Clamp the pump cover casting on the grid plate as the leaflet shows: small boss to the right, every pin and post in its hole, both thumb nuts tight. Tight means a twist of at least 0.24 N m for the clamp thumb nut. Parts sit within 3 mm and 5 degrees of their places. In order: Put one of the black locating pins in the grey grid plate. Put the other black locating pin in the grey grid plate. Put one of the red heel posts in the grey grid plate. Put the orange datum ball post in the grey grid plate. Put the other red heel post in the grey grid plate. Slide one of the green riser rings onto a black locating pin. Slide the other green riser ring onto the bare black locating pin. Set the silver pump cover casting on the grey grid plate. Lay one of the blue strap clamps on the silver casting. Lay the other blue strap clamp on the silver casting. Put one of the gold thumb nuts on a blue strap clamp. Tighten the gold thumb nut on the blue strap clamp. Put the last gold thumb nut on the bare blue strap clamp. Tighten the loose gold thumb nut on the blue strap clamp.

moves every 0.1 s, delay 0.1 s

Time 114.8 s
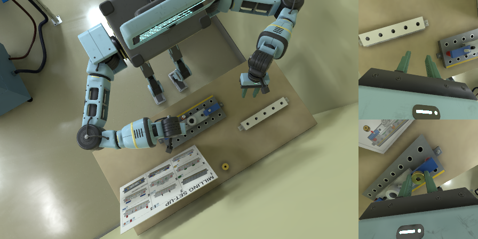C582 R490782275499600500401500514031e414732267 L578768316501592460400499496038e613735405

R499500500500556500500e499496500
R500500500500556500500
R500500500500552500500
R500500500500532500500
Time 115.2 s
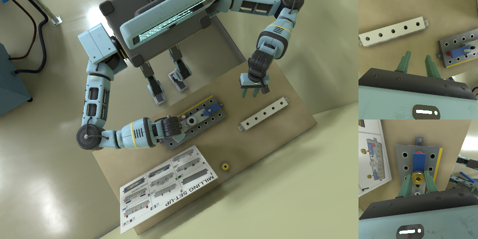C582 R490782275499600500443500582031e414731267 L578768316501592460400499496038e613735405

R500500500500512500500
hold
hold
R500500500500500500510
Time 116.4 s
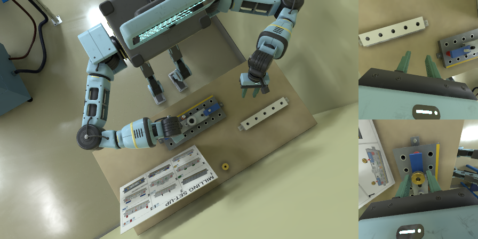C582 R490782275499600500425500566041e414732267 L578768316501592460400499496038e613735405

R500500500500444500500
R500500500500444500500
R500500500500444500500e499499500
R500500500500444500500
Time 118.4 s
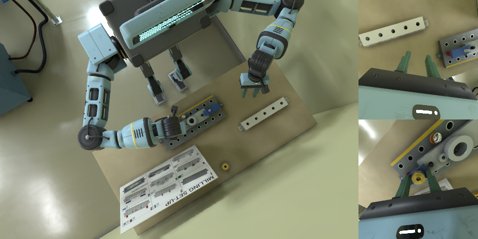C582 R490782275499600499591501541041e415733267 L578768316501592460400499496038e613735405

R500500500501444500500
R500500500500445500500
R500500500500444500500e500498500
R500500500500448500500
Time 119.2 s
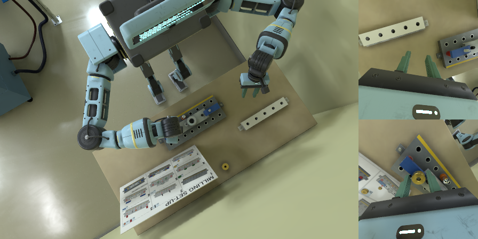C582 R490782275500600500502500600041e414734267 L578768316501592460400499496038e613735405

R500500500500500500460
hold
hold
hold
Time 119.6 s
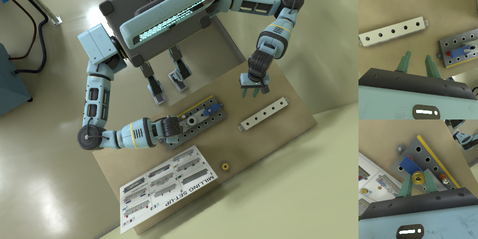C582 R490782275500600500502500600031e414734267 L578768316501592460400499496038e613735405

R500500500500504500500
R500500500500524500500
R500500500500544501500
R500500499500553501500e501497500
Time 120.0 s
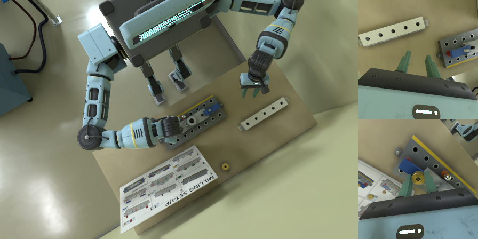C582 R490782275499600500544500590030e415734267 L578768316501592460400499496038e613735405

R500500499499556500500
R500500499499557500500
R500500499500556500500
R500500499500556500500
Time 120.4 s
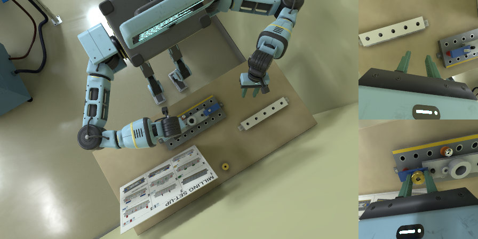C582 R490782275500600500593500537030e415734267 L578768317501592460400499496038e613735405

R500500499500556500500e500497500
R499500499500556500500
R499500499500556500500
R499500499500556500500
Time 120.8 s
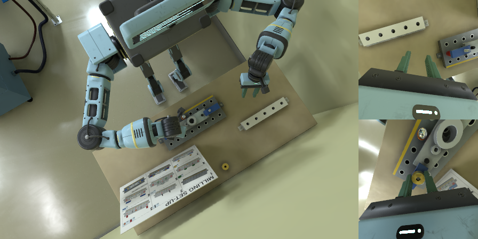C582 R490782275500600500590500456030e415733267 L578768317501592460400499496038e613735405

R499500499500556500500e500498500
R499500499500556501500
R499500499500556500500
R499500499500556500500
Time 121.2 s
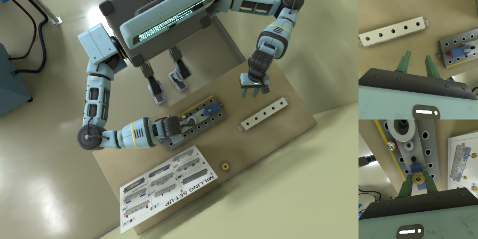C582 R490782275500600500528500404030e415733267 L578768316501592460400499496038e613735405

R498500499500556500500e498497500
R498500500500556500500
R498500500500556500500
R499500500500556500500
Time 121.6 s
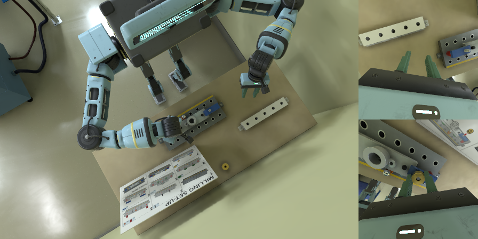C582 R490782275499600499439499421030e415733266 L578768316501592460400499496038e613735405

R499500500500556500500
R499500500500556500500e498497500
R499500500500556500500
R499500500500556500500
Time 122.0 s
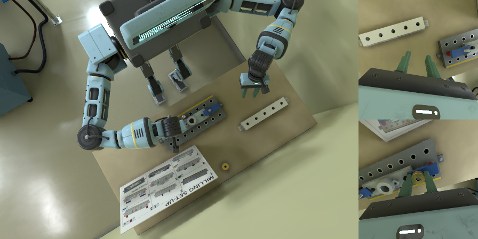C582 R490782275499600499402499483030e415732266 L578768316501592460400499496038e613735405

R499500500500556500500
R499500500500556500500
R499500500500555500500e498497500
R500500500500556500500
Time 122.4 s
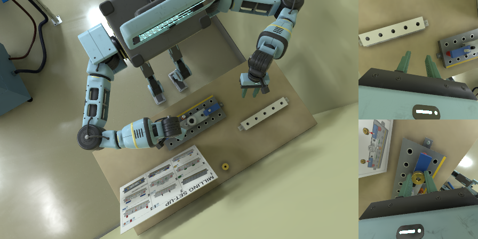C582 R490782275499600500421499561030e415732267 L578768316501592460400499496038e613735405

R500500500500552500500
R500500500500533500500
hold
R500500500500502500500
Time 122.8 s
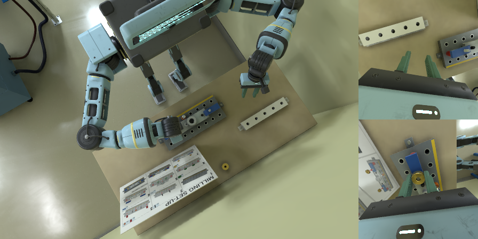C582 R490782275499600500460500592030e414732267 L578768316501592460400499496038e613735405

hold
hold
R500500500500500500511
hold
hold
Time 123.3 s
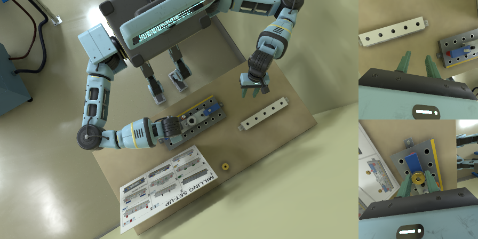C582 R490782275499600500460500592041e414732267 L578768316501592460400499496038e613735405

hold
R500500500500496500500
R500500500500477500500
R500500500500456500500
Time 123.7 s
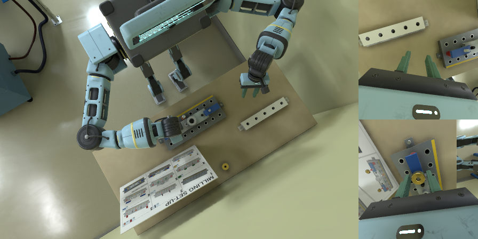C582 R490782275499600500448500585041e414732267 L578768316501592460400499496038e613735405

R500500500500446500500e499498500
R500500500500444500500
R500500500500444500500
R500501500500444500500
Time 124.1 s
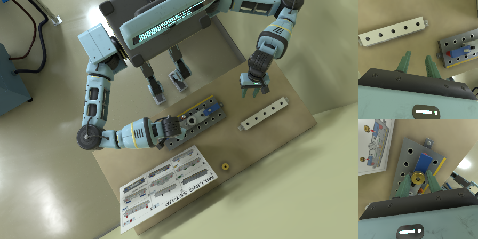C582 R490782275499600500402499520041e415732267 L578768316501592460400499496038e613735405

R500500500500444500500e499499500
R500500500500444500500
R500500500500444500500
R500500500500444500500
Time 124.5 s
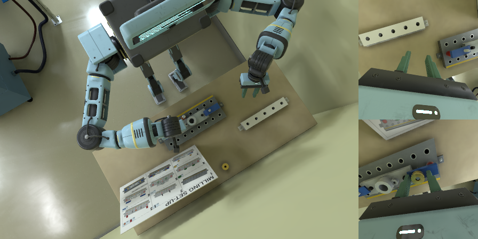C582 R490782275499600500419499441041e415733267 L578768316501592460400499496038e613735405

R500500500500444500500
R500500500500444500500e499498500
R500500500500444500500
R500500500500444500500
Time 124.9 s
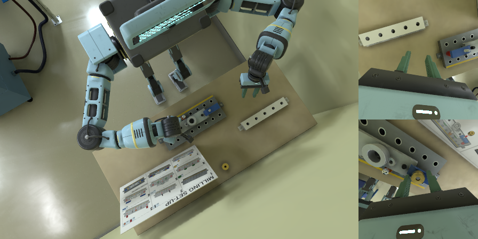C582 R490782275499600499490499400041e414733267 L578768316501592460400499496038e613735405

R500500500500444500500
R500500500500444500500
R500500500500445501500e500498500
R500500500500445501500
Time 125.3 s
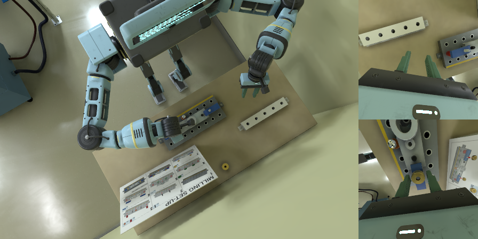C582 R490782275499600499567500426041e415733267 L578768316501592460400499496038e613735405

R500500500500444500500
R500501500501444500500
R500500500500444500500e500499500
R500500500500444500500
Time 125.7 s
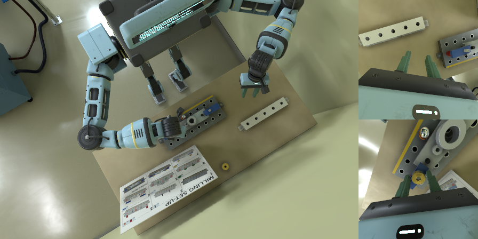C582 R490782275499600500600501500041e415733267 L578768316501592460400499496038e613735405

R500499500500444500500
R500500500500444500500
R500500500500444500500e500498500
R500500500500444501500
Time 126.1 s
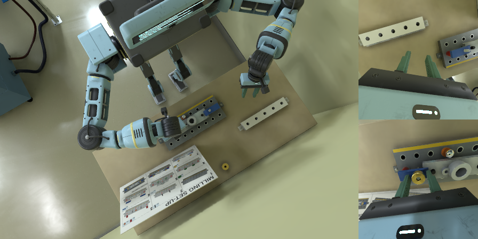C582 R490782275500600500566501575041e414734267 L578768316501592460400499496038e613735405

R500499499500444500500
R500500500500448500500
R500500500500468500500
R500500500500488500500
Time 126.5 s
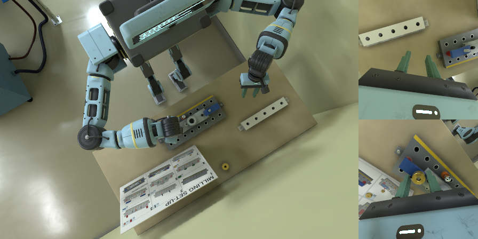C582 R490782275499600500502500600041e415734267 L578768316501592460400499496038e613735405

hold
hold
R500501500500501500460
hold
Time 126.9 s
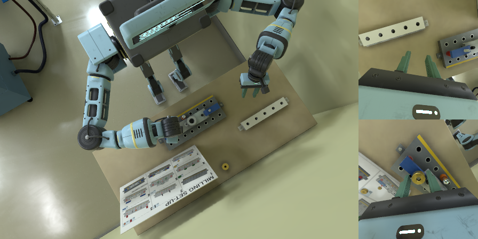C582 R490782275499600500502500600031e414734267 L578768316501592460400499496038e613735405

R500500500
hold
R500500500500503500500
R500500500500522500500
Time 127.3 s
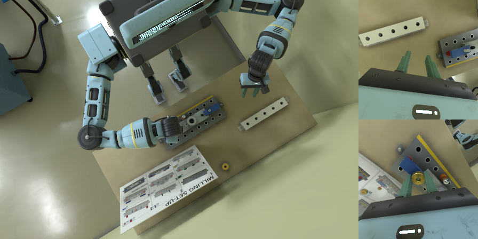C582 R490782275499600500508500600031e414734267 L578768316501592460400499496038e613735405

R500500500500542500500e500497500
R500500499500551500500
R500500499500552500500
R500500499500553500500
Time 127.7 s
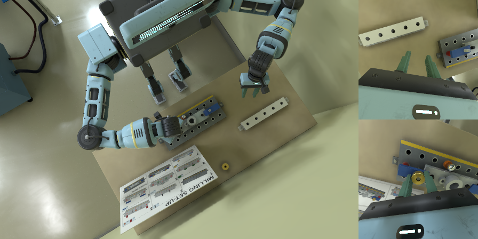C582 R490782275499600500566501575031e414734267 L578768317501592460400499496038e613735405

R500500499500553500500
R500500499500553500500e500497500
R500500499500553500500
R499500499500553500500
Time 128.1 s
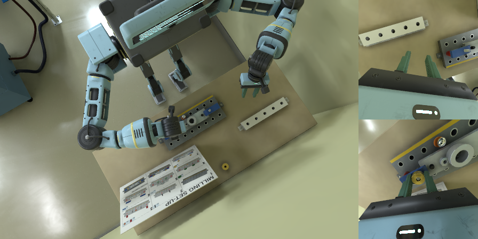C582 R490782275499600500600501505031e415733267 L578768317501592460400499496038e613735405

R499500499500553500500
R499500499500552500500
R499500499500552500500e499497500
R499500499500553500500
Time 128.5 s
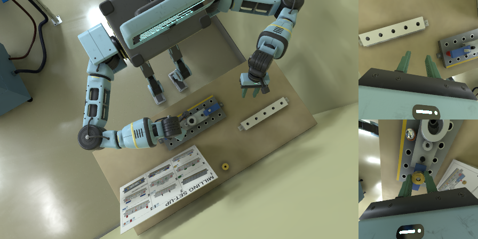C582 R490782275500600500574500433031e415733267 L578768316501592460400499496038e613735405

R499500499500553501500
R499500499500553501500
R499500499499553500500
R499500499499553500500e499497500
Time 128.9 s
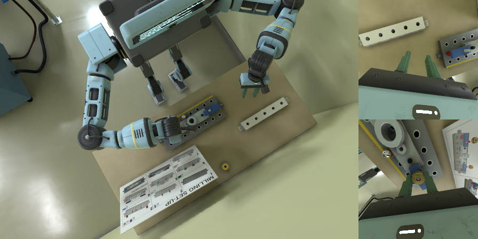C582 R490782275499600500505500400031e415734267 L578768316501592460400499496038e613735405

R499500500500553500500
R499500500500553500500
R499500500500553500500
R499500500500553500500
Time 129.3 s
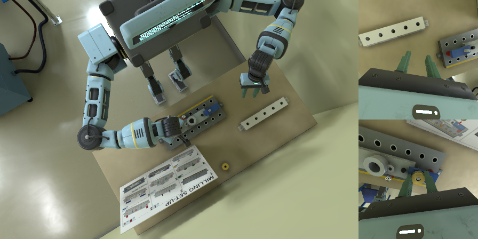C582 R490782275499600500433499426030e415733267 L578768316501592460400499496038e613735405

R499500500500553500500e499497500
R499500500500553500500
R499500499500550500500
R499500499500532500500
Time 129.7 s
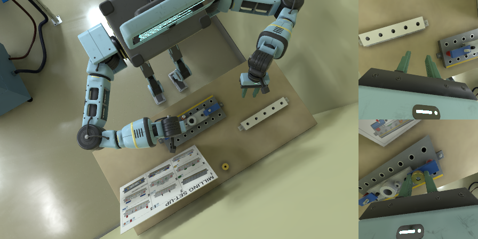C582 R490782275500600500400500492031e414733267 L578768317501592460400499496038e613735405

R499500499500513500500
hold
hold
R499500500500518501500
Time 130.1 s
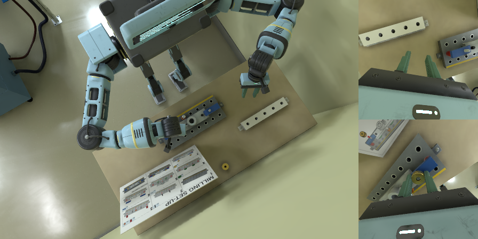C582 R490782275500600500400500503031e414733267 L578768316501592460400499496038e613735405

R499500500500534501500
R499500499500540500500
R499500500500538500500e498497500
R499500500500524500500
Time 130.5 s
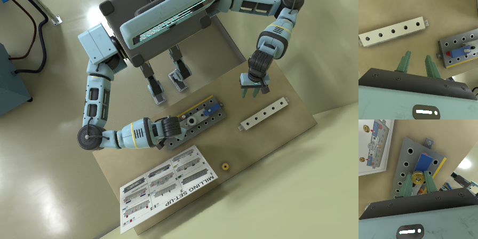C582 R490782275500600499417500556032e414732267 L578768316501592460400499496038e613735405

hold
hold
hold
R500500500500501500512
hold
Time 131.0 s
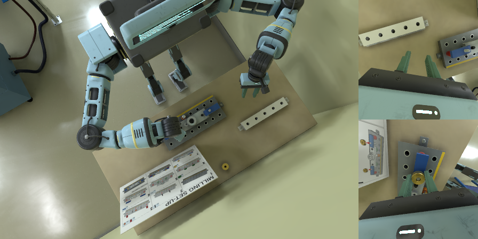C582 R490782275499600500419500558033e414732267 L578768316501592460400499496038e613735405

hold
hold
hold
hold
R500488500500500500507
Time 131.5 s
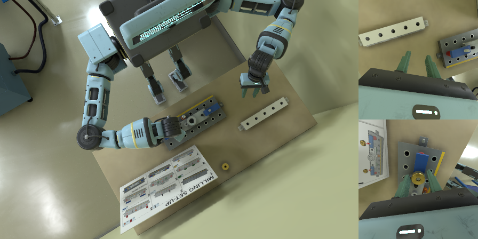C582 R490782275499600500419500559043e414732267 L578768316501592460400499496038e613735405

R501478502500499501500
R510481510497494502500
R519490518494488504500
R524496518492485505500
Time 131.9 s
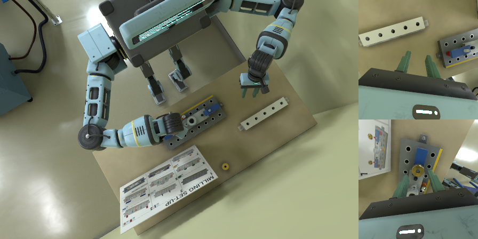C582 R496775280496600493413499549050e421728266 L578768316501592460400500496038e613735405

R525498513491484504500
R526499507491484503500
R527499503492485503500
R528500497491485503500
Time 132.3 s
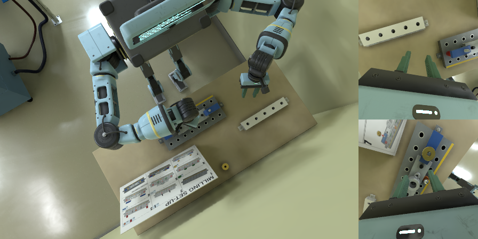C582 R506774283493598481405499530050e437725268 L578768316501592460400500496038e613735405

R529501492491485502500
R530502487491484501500
R531503482491484501500
R532504477491485500500e519495507
